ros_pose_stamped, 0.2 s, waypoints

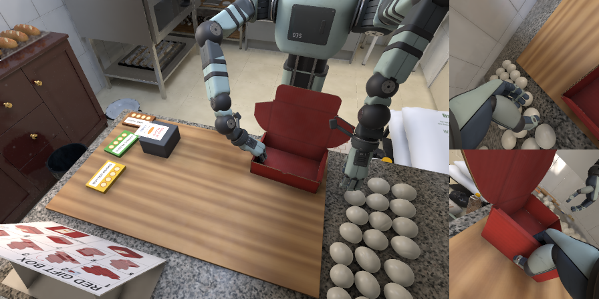R 490 -48 787, -20 6 -98, 2 100 6, 3, tips 15 32 102, 18 47 104, 4 48 103, -10 48 101. L 566 237 900, -22 -2 -98, -97 -13 22, 35, tips 12 -15 104, 17 -63 105, 3 -62 105, -11 -63 102. Base. Camera 1096 100 1514, -60 -28 -75, -40 92 -2
right_pose: {position: {x: 0.4896, y: -0.0482, z: 0.7867}, orientation: {x: -0.005, y: -0.994, z: -0.031, w: 0.101}}
right_gripper: {position: 0.0029}
right_thumb: {thumb_x: 0.0151, thumb_y: 0.0321, thumb_z: 0.1021}
right_index: {index_x: 0.0183, index_y: 0.0472, index_z: 0.1041}
right_middle: {middle_x: 0.0045, middle_y: 0.0481, middle_z: 0.1034}
right_ring: {ring_x: -0.0099, ring_y: 0.0484, ring_z: 0.1013}
left_pose: {position: {x: 0.5655, y: 0.2366, z: 0.8997}, orientation: {x: 0.747, y: -0.656, z: -0.078, w: 0.080}}
left_gripper: {position: 0.0346}
left_thumb: {thumb_x: 0.0122, thumb_y: -0.0153, thumb_z: 0.1041}
left_index: {index_x: 0.0174, index_y: -0.0627, index_z: 0.1051}
left_middle: {middle_x: 0.0033, middle_y: -0.0624, middle_z: 0.1054}
left_ring: {ring_x: -0.0108, ring_y: -0.0628, ring_z: 0.1023}
base: {forward: 0.0000, left: 0.0000, turn_left: 0.000}

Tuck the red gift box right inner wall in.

right_pose: {position: {x: 0.4878, y: -0.0476, z: 0.7770}, orientation: {x: -0.008, y: -0.994, z: -0.029, w: 0.104}}
right_gripper: {position: 0.0005}
right_thumb: {thumb_x: 0.0188, thumb_y: 0.0654, thumb_z: 0.0805}
right_index: {index_x: 0.0160, index_y: 0.0267, index_z: 0.0936}
right_middle: {middle_x: 0.0043, middle_y: 0.0395, middle_z: 0.0995}
right_ring: {ring_x: -0.0096, ring_y: 0.0444, ring_z: 0.0999}
left_pose: {position: {x: 0.5576, y: 0.2332, z: 0.8970}, orientation: {x: 0.594, y: -0.798, z: -0.050, w: 0.084}}
left_gripper: {position: 0.0344}
left_thumb: {thumb_x: 0.0127, thumb_y: -0.0150, thumb_z: 0.1041}
left_index: {index_x: 0.0174, index_y: -0.0626, index_z: 0.1051}
left_middle: {middle_x: 0.0033, middle_y: -0.0623, middle_z: 0.1055}
base: {forward: 0.0000, left: -0.0001, turn_left: 0.000}
